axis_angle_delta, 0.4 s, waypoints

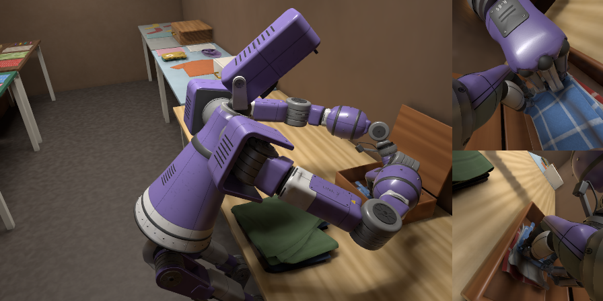R 557 -90 59, 22 2 -97, -1 100 2, 0, tips 14 41 124, 22 52 126, 4 51 126, -13 48 123. L 637 -90 58, 22 2 -98, -1 100 2, 0, tips 16 -38 125, 22 -51 126, 4 -48 124, -12 -47 122. Base. Camera -191 -893 820, 23 84 -49, 95 -29 -5

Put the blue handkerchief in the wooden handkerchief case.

right position: 0.0 -0.5 -0.6; rotation: -0.95 -0.04 -0.32 1.1; thumb: 0.5 3.2 -1.7; index: -0.3 -2.0 -1.0; middle: 0.1 -1.0 -0.6; ring: 0.0 -0.1 -0.1
left position: 0.1 -0.4 -0.5; rotation: -0.88 -0.43 -0.21 1.2; thumb: 0.3 -3.3 -1.7; index: -0.3 2.0 -0.9; middle: 0.1 0.7 -0.4; ring: 0.0 -0.1 0.0
base: 0.0 0.0 0.0
